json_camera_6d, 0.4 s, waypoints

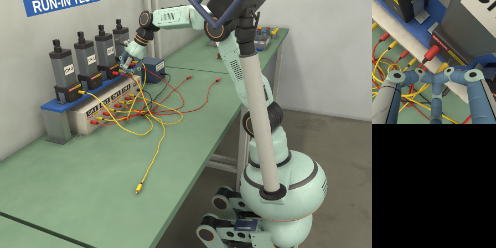R -270 -230 1414, -49 78 39, 13 -38 92, 0, tips 0 -6 133, 7 3 129, -4 9 134. Base. Camera 631, -3 -88 -48
{"arm": {"position": [-0.270, -0.230, 1.414], "rotation": [-0.860, -0.502, -0.090, 0.126, -0.379, 0.917], "gripper": 0.000, "thumb": [0.000, -0.006, 0.133], "index": [0.007, 0.003, 0.129], "middle": [-0.004, 0.009, 0.134]}, "base": [0.000, 0.000, 0.000]}

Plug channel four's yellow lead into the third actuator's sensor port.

{"arm": {"position": [-0.278, -0.233, 1.416], "rotation": [-0.793, -0.584, -0.174, 0.113, -0.422, 0.900], "gripper": 0.002, "thumb": [0.000, 0.007, 0.122], "index": [-0.005, -0.003, 0.120], "middle": [0.011, -0.007, 0.116]}, "base": [0.000, 0.000, 0.000]}
